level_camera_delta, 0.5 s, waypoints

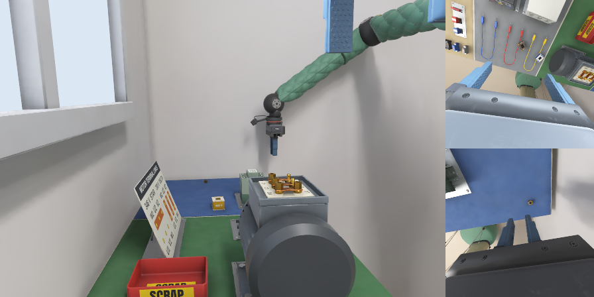R 214 254 1396, 0 100 -1, -8 1 100, 24. L 104 -43 223, 0 100 0, -11 0 99, 110. Base. Camera 389, 0 16 99, 100 3 0

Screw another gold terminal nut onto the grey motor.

R504581539501498500500 L500500500500500500500 B500500500
